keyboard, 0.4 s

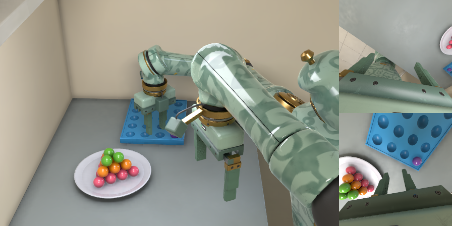R -50 734 1085, -1 100 0, 81 1 59, 36. L 74 531 637, 0 100 0, -36 0 93, 110. Base. Camera 813, -1 53 85, 100 1 0

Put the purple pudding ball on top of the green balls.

R> d48 f13 w41 q4
